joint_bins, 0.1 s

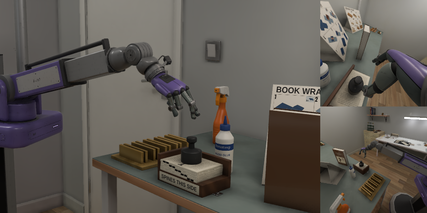R joints 18 105 185 4 -57 19, 814 -215 230, 27 18 -95, 83 -54 13, 76, tips 15 3 122, 24 93 122, 6 93 123, -8 31 78, -18 33 70. Torso joints 655. Base. Camera 1161 -1432 487, -32 93 -19, 94 33 1

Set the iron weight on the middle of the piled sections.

done
